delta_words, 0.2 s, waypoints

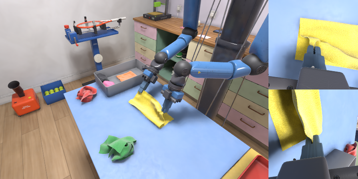R 25 550 690, -53 72 -45, -55 -70 -46, 2. L 140 545 525, -28 94 -19, -56 0 83, 2. Base. Camera 607, -2 62 79, 100 3 0

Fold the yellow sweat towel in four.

R left 15 up 11 near 10 tipaway 0 close 2 L left 22 up 11 near 16 tipaway 0 close 1 B500500500
